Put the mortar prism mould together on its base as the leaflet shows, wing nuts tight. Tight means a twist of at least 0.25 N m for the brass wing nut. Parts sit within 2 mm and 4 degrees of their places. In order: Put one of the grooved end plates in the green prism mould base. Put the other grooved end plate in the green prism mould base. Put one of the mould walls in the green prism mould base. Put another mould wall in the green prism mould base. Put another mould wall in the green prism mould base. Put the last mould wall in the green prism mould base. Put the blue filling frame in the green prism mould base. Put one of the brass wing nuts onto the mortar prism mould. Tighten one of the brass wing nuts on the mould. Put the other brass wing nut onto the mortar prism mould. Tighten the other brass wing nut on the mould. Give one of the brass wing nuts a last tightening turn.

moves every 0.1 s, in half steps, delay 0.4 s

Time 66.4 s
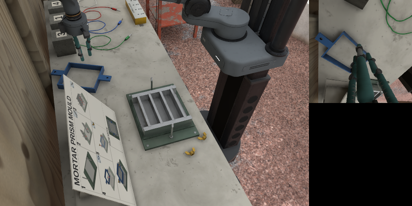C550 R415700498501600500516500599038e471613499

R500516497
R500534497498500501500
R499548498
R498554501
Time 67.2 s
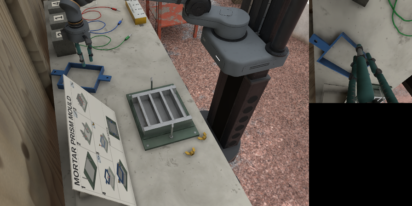C550 R415709498500600500516500599039e471615499

hold
R501500502500502500461
hold
R500500500
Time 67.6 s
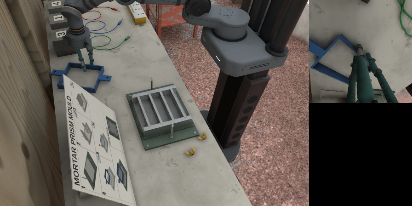C550 R414716498500600500516500599038e469620499

hold
hold
hold
hold
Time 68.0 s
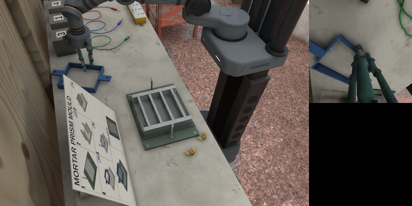C550 R414716498500600500517500599031e469620499

hold
hold
hold
R499484498
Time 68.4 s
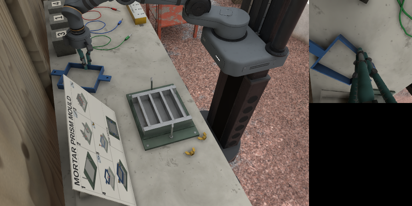C550 R415716498500600500517500599013e469620499

R499462498e507480502
R499426498e512464506
R502396499495498504500
R511370494494494502500
R526374485493488500500
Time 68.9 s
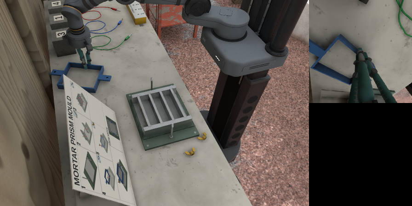C550 R415714498501600501517499599012e470620499

R551410461493472500500
R579452445494456499500
R597476436496448498500
R599488435493446498500
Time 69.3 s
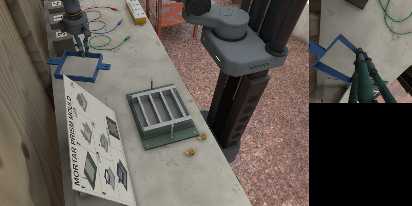C550 R416692497500600502513498599012e473609498

R597494436494446495500
R595494437494448495500
R593494431494446495500e549474485
R591494428495444494500
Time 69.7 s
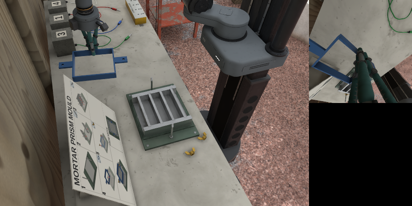C550 R432684485498600502479497598013e486591495

R586494422495442494500
R577494416496440495500
R572494410495438494500
R567494406497436492500
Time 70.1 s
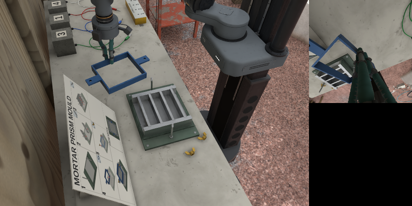C550 R452684470498600501441498581013e499581491

R559494402498434494500
R553496399498434494500
R552496397498436494500
R550498401500436493500
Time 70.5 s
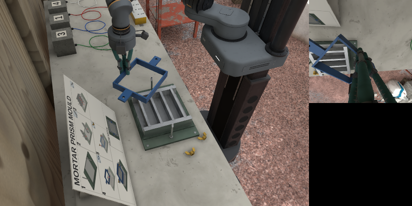C550 R468684452499600500411499545013e508578483

R544512419500446493500
R533530437499460496500
R518536468499478496500
R507530492
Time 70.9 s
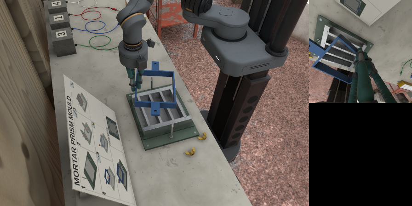C550 R479684429500600501400500496013e511578469

R501514504
hold
hold
R502494503502500493500
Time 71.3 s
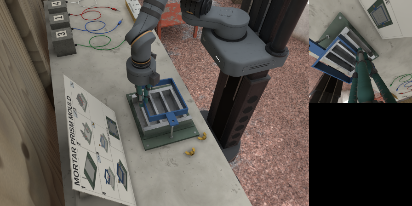C550 R485691417500600500405500470013e512583458

hold
R501494502502500493500
hold
R502494503502502493500
